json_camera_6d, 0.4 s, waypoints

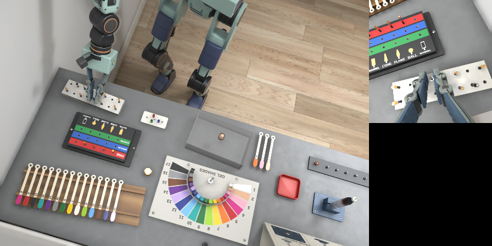R -307 -92 1194, -27 74 62, -94 -35 2, 13. Base. Camera 1161, 11 -37 -92
{"arm": {"position": [-0.307, -0.092, 1.194], "rotation": [-0.229, 0.573, -0.787, -0.936, -0.350, 0.017], "gripper": 0.013}, "base": [0.000, 0.000, 0.000]}

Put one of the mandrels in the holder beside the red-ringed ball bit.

{"arm": {"position": [-0.307, -0.092, 1.194], "rotation": [-0.228, 0.573, -0.787, -0.936, -0.351, 0.017], "gripper": 0.000}, "base": [0.000, 0.000, 0.000]}
